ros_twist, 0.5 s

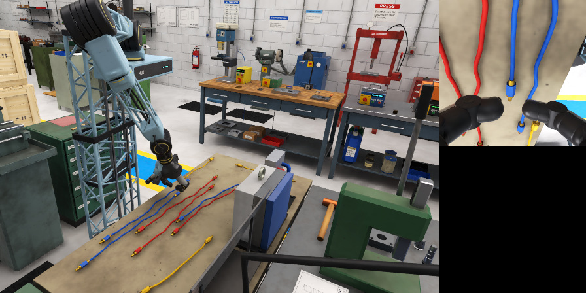R 389 -169 53, 1 36 -93, -99 14 4, 20, tips 0 -23 158, 30 125 157, 0 21 160, -30 125 157. Base. Camera 925 -1160 746, -29 87 -40, 94 34 5

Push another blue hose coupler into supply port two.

twist: {linear: {x: 0.012, y: 0.021, z: -0.071}, angular: {x: 0.00, y: 0.00, z: 0.02}}
gripper: {position: 0.020}
thumb: {thumb_x: 0.000, thumb_y: 0.000, thumb_z: 0.000}
index: {index_x: 0.000, index_y: 0.000, index_z: 0.000}
middle: {middle_x: 0.000, middle_y: 0.000, middle_z: 0.000}
ring: {ring_x: 0.000, ring_y: 0.000, ring_z: 0.000}
cmd_vel: {linear: {x: 0.000, y: 0.000}, angular: {z: 0.000}}
